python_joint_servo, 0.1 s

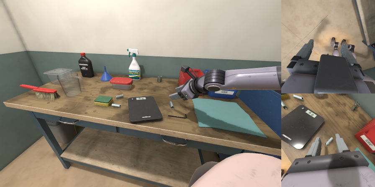R joints 21 112 -30 123 -115 31 25, 455 -463 1012, 77 -6 -63, 21 -91 35, 48. L joints 117 53 -102 80 -76 102 -153, 484 369 1061, 0 0 -100, 0 -100 0, 94. Torso joints 341. Camera 135 -48 1291, 74 -46 -49, -53 -85 0
right.servo_j([0.367, 1.959, -0.522, 2.141, -2.012, 0.549, 0.436])
right.gripper.move(0.048)
left.servo_j([2.041, 0.929, -1.786, 1.398, -1.323, 1.781, -2.677])
left.gripper.move(0.094)
torso.move(0.341)

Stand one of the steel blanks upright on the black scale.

right.servo_j([0.412, 1.712, -0.462, 2.129, -2.258, 0.897, 0.822])
left.servo_j([2.042, 0.929, -1.785, 1.396, -1.322, 1.783, -2.677])
torso.move(0.340)
